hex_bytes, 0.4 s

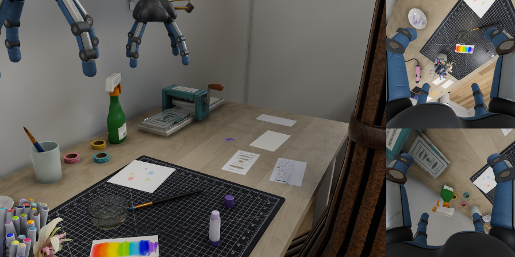R -115 214 1124, 0 100 0, -52 0 -85, 195, tips 0 -110 179, 109 0 179, 0 109 179, -109 0 179. L -259 129 638, 0 100 0, 54 0 84, 187, tips 0 103 179, 103 0 179, 0 -103 179, -103 0 179. Camera 1251, 0 38 93, 100 -1 0

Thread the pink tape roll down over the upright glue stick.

8007FE8008008008010008008008008008008008008008008008008007ABB1FAEC80981193B2FF8007B480475B8008048008A280489E800804
